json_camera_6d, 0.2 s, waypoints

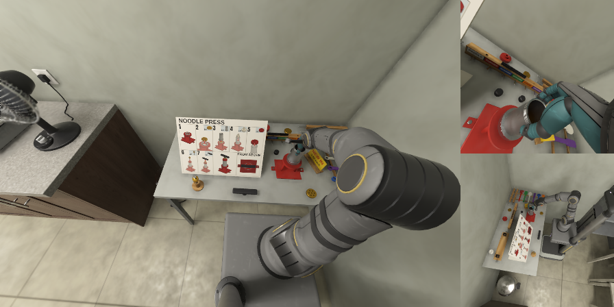R 311 -22 699, 0 59 81, 43 -73 53, 44, tips 13 9 105, 17 65 105, 3 66 105. Base. Head 3 54. Camera 737, 0 -59 -81
{"arm": {"position": [0.311, -0.022, 0.699], "rotation": [-0.901, -0.354, 0.251, 0.434, -0.728, 0.531], "gripper": 0.044, "thumb": [0.013, 0.009, 0.105], "index": [0.017, 0.065, 0.105], "middle": [0.003, 0.066, 0.105]}, "base": [0.000, 0.000, 0.000], "head": [0.051, 0.944]}

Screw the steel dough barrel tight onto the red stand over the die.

{"arm": {"position": [0.312, -0.020, 0.698], "rotation": [-0.758, -0.530, 0.380, 0.652, -0.613, 0.447], "gripper": 0.029, "thumb": [0.015, 0.029, 0.102], "index": [0.017, 0.051, 0.102], "middle": [0.004, 0.057, 0.103]}, "base": [0.000, 0.000, 0.000], "head": [0.049, 0.942]}
